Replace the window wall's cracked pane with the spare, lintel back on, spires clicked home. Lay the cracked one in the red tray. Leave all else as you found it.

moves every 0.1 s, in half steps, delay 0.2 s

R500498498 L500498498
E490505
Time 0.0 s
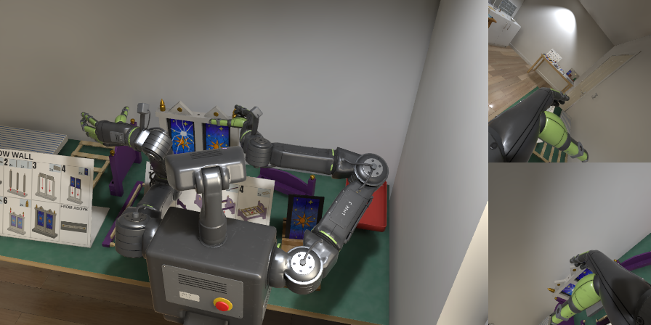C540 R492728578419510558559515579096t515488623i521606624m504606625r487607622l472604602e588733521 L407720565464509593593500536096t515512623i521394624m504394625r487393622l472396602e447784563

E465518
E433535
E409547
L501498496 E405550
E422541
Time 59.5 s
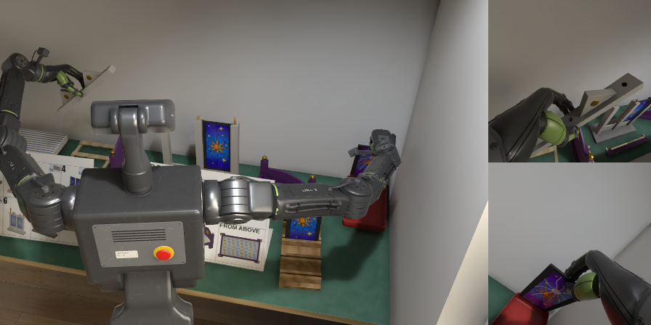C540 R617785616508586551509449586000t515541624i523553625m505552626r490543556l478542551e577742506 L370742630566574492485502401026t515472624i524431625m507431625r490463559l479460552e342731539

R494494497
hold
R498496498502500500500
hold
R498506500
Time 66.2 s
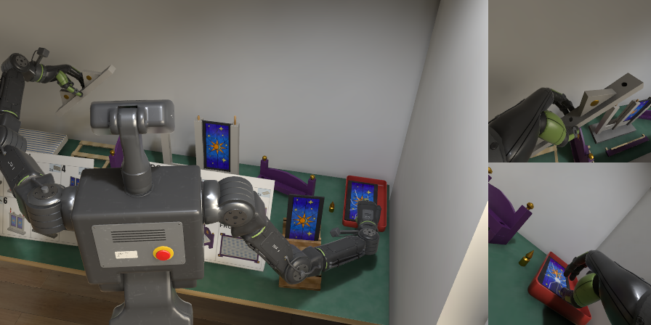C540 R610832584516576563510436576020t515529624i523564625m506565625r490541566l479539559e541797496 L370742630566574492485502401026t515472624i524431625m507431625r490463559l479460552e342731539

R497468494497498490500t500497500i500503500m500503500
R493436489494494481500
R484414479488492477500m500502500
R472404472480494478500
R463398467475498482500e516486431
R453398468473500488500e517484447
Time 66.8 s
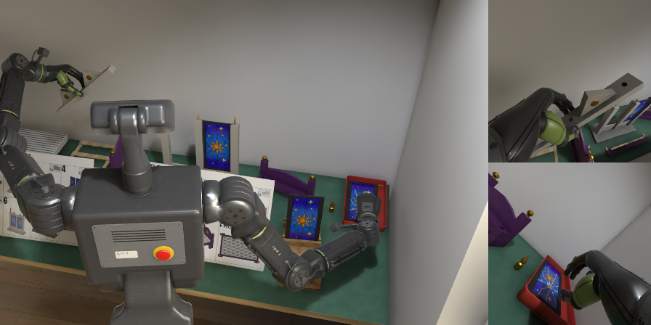C540 R609821582523577559500439580026t515527624i523567625m506567625r490541566l479539559e541797488 L370742631566574492485502401026t515472624i524431625m507431625r490463559l479460552e342731539

R446404469474504496500e519484465
R442408471474508504500e523482484
R436410474475510510500
R432412476477512514500
R426420478476512518500
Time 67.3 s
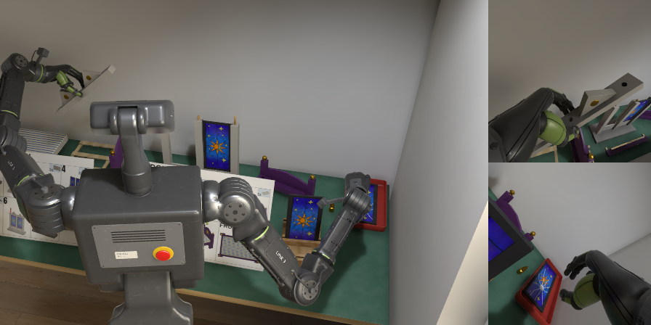C540 R596796573531587538497460592026t515526624i523567625m506567625r490541566l479539559e546793475 L370742630566574492485502401026t515472624i524431625m507431625r490463559l479460552e342731539

R419426479478512522500
R412438478478510526500
R408456478477508530500
R410486474478500528500
R422512471480492524500e516484495
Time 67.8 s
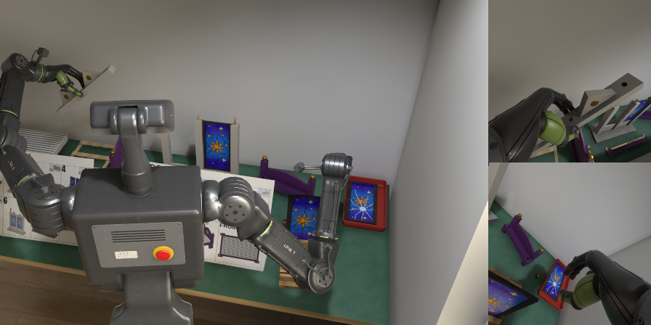C540 R575776567519597517513480597026t515526624i523567625m506567625r490541566l479539559e555786481 L370742630566574492485502401026t515472624i524431625m507431625r490463559l479460552e342731539

R442526473482488519500e510490481
R464528479487488511500e499498484
R483518489
hold
R500498498500498502500
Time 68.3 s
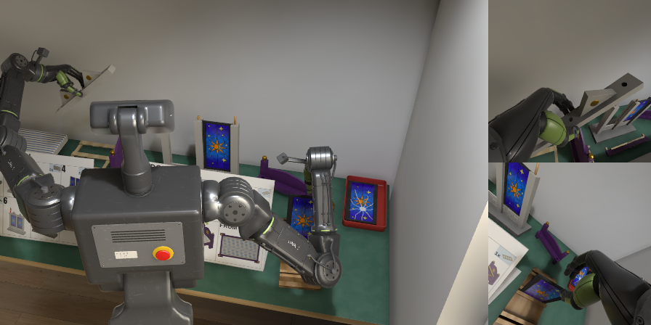C540 R556779560501600501510499599026t515526624i523567625m506567625r490541566l479539559e558783481 L370742630566574492485502401026t515472624i524431625m507431625r490463559l479460552e342730539

hold
hold
hold
hold
R498518500
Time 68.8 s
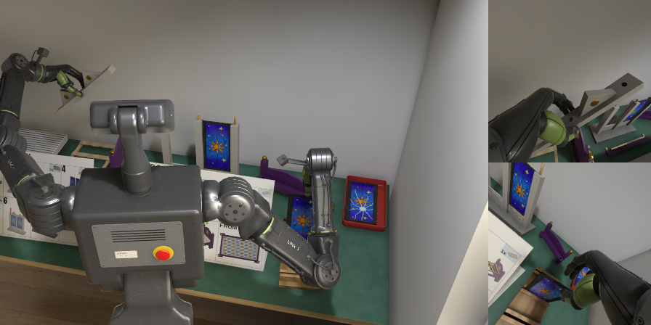C540 R556780559500600500508500600026t515526624i523567625m506567625r490541566l479539559e558783480 L370742630566574492485502401026t515472624i524431625m507431625r490463559l479460552e342730539

R498536502
R498540500
R498532498
R498518496
hold
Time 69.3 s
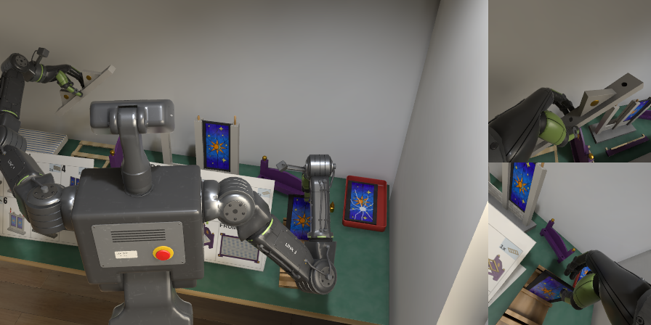C540 R556787560500600500508500600026t515526624i523567625m506567625r490541566l479539559e555786478 L370742630566574492485502401026t515472624i524431625m507431625r490463559l479460552e342730539

R500498498
hold
Rt500506500i500497500m500495500
hold
Ri500496500m500495500
Rt500505500i500496500m500495500
Rt500504500m500495500
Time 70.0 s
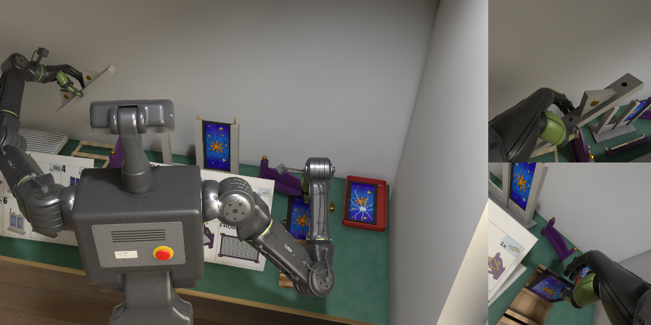C540 R555789560500600500508500600019t515530624i524565625m506564625r490541566l479539559e554787476 L370742630566574492485502401026t515472624i524431625m507431625r490463559l479460552e342730539

Rt500504500i500496500m500495500
Rt500504500i500496500m500495500
Rt500504500i500496500m500495500
Rt500504500i500496500m500495500
Rt500500499i500496500m500499500
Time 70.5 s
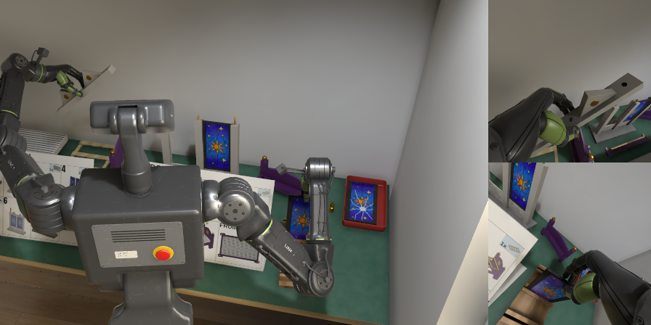C540 R555789560500600500508500600007t515536624i524560625m506557625r490541566l479539559e554787476 L370742630566574492485502401026t515472624i524431625m507431625r490463559l479460552e342730539

Rt500500499i500496500
Ri500496500
Ri500495500
Rt500503499i500500499m500498499
Rt501508498i499498499m500496498r500500498l500501499
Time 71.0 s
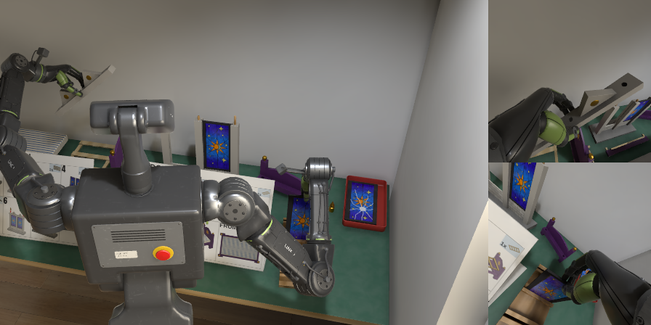C540 R555789560500600500508500600003t515536624i524554625m506555626r490541566l479539559e554787476 L370742630566574492485502401026t515472624i524431625m507431625r490463559l479460552e342730539

Rt502513496i499497498m499494497r500500497l501500497
hold
Ri499495498r500500497l501501497
Rt501510497r500500497l501500497
hold
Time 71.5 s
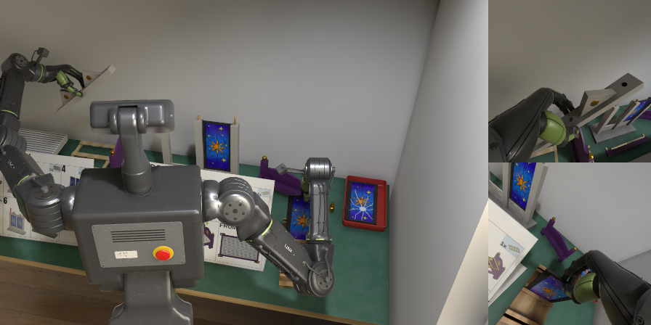C540 R555789560500600500508500600001t515538624i524554625m506554625r490540563l479539557e554787476 L370742630566574492485502401026t515472624i524431625m507431625r490463559l479460552e342730539

Rr500500497l500500498
Rr500498499l500501498
hold
Rr500498499l500500499
hold
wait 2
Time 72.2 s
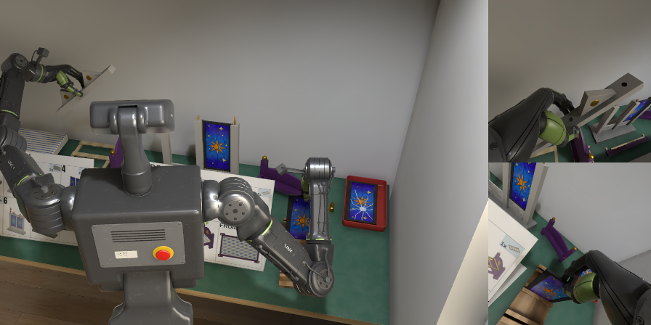C540 R555789560500600500508500600001t515538624i524554625m506554625r491538559l479540552e554787476 L370742630566574492485502401026t515472624i524431625m507431625r490463559l479460552e342730539

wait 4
R500480498
R500458498
R502438500e538468527
R501432510500502500500e554446525
R504448547500508500500e559434541
R505472587500514500500
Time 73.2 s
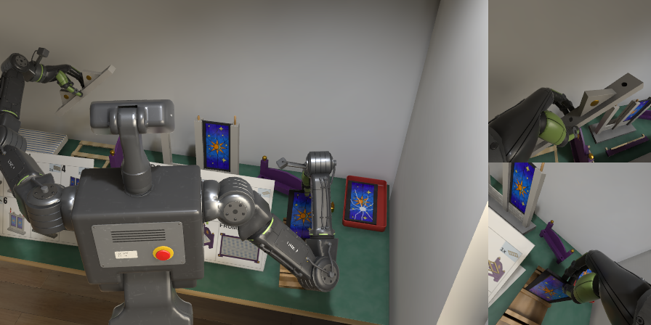C540 R556781560500600500508500600001t515538624i524554625m506554625r491538559l479540552e558783480 L370742630566574492485502401026t515472624i524431625m507431625r490463559l479460552e342731539

R493482606500516500500e537440583
R477482604500516500500e528438591
R466476591502514500500e521436584
R461470577502512498500e509446581
R458458567502510498500e493460588 L499494494500500500500
